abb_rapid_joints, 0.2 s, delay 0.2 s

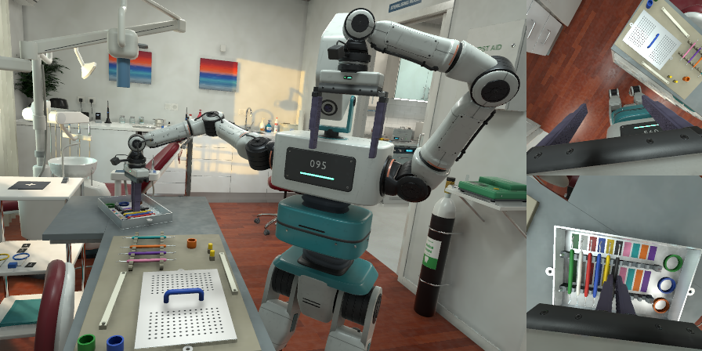R joints 60 118 -85 80 -72 71 -20, 149 -724 28, 0 0 -100, -34 -94 0, 7. L joints 156 27 -103 95 -31 104 -112, 287 103 400, 0 0 -100, 0 -100 0, 128. Torso joints 367. Base. Camera 1075 347 497, -85 -48 -21, -50 86 9
T_ROB_R: MoveAbsJ [60.2,117.8,-84.9,80.1,-72.2,71.4,-19.9], vmax, fine, tool0;
T_ROB_R: g_MoveTo 7.4;
T_ROB_L: MoveAbsJ [155.8,27.3,-103.3,94.9,-30.7,104.0,-111.8], vmax, fine, tool0;
T_ROB_L: g_MoveTo 128.0;
Set_torso [367.4];
Set_base [0.0,0.0,0.0];

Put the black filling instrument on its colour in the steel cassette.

T_ROB_R: MoveAbsJ [60.2,117.5,-85.7,80.1,-72.0,70.6,-19.9], vmax, fine, tool0;
T_ROB_R: g_MoveTo 22.4;
